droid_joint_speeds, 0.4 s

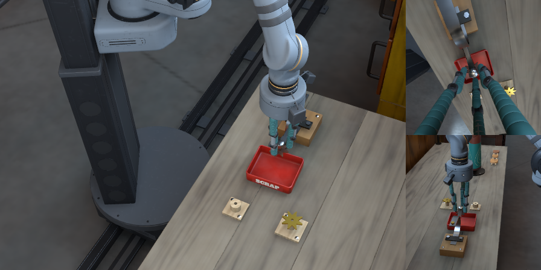R joints 27 27 38 115 -8 32 32, 400 -341 102, -1 1 -100, 100 -7 -1, 34. Torso joints 707. Base. Camera 280 -1242 1212, -4 64 -76, 100 -1 -6

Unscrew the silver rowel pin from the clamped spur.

[0.00, 0.00, 0.00, 0.00, 0.00, 0.00, 0.00, 0.90, 0.000, 0.000, 0.000, 0.000]
